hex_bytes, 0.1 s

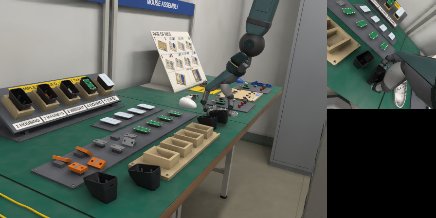R 203 270 962, 17 98 -9, -86 20 47, 53, tips 15 12 124, 24 79 125, 6 79 125. Base. Camera 310, 2 28 96, 100 -8 0

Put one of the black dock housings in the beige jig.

7F37FB74976B7F28039B2800800800800800800800800800800800800
